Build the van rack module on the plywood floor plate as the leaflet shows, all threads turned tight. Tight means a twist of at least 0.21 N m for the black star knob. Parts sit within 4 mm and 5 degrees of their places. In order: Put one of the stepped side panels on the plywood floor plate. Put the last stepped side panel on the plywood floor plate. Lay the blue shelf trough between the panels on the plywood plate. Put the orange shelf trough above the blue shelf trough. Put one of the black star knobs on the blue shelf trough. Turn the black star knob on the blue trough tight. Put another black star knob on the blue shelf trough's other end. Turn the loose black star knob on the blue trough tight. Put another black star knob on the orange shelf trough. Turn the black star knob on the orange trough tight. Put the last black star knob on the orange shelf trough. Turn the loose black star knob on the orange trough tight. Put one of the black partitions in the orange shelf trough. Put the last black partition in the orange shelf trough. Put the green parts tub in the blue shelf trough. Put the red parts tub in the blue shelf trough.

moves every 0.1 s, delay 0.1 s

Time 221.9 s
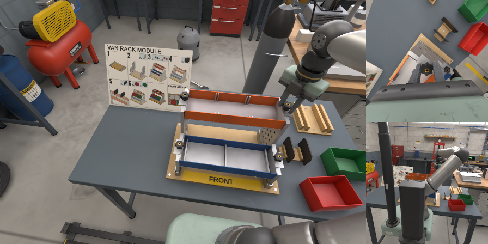C552 R586608350500600500549500413029e606544262

R500500500500555500500
R500500500500554500500e470478500
R500500500500555500500
R500500500500555500500
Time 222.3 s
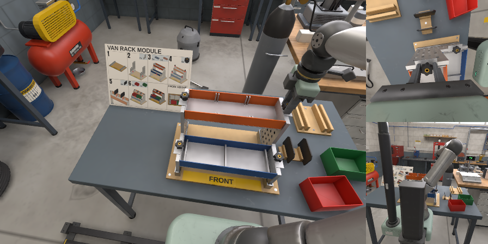C552 R586608350500600500468500405029e593533261

R500500501500555500500e470485504
R500500501499554500500
R500500501499554500500
R500500501500555500500e476491505
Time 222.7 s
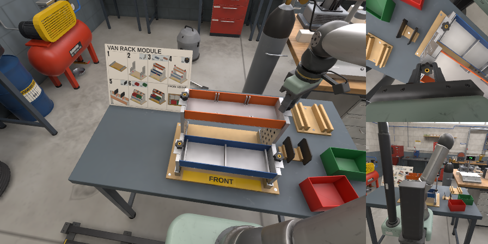C552 R586608350500600500408500460029e579526263

R500500501500555500500
R501500501500554500500
R501500501500554500500
R501500501500555500500e489497504
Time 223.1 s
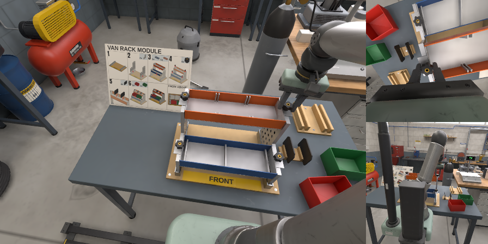C552 R586608350500600500409500541029e569522265

R501500501500555500500
R501500501500555500500
R501500501500555500500
R501500501500555500500e495499502
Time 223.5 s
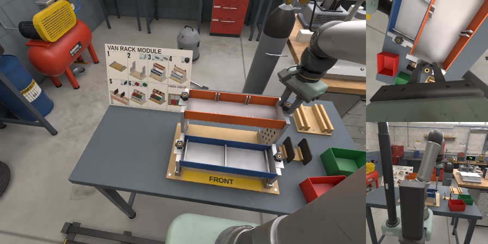C552 R586608350500600500470500595029e564521267

R501500500500554500500
R501500500500554500500
R501500500500555500500
R501500500500555500500
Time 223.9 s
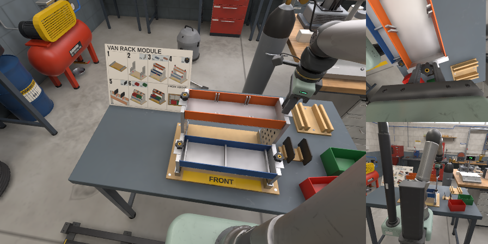C552 R586608350500600500550500586029e561521268

R501500500500555500500
R501500500500542500500e500500500
R501500500500520500500
hold
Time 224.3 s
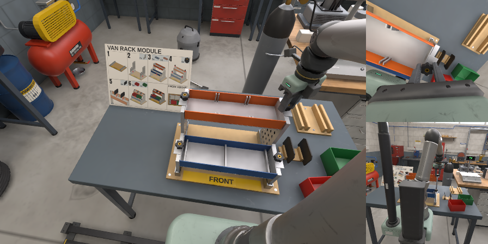C552 R586608350500600500594500535029e559521269

hold
R501500500500500500511
hold
R500500500500499500500
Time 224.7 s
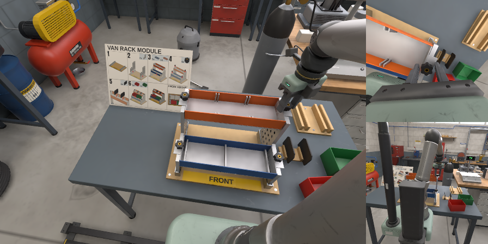C552 R586608350500600500595500532040e560521269

hold
R500500500500496500500
R500500500500477500500
R500500500500456500500
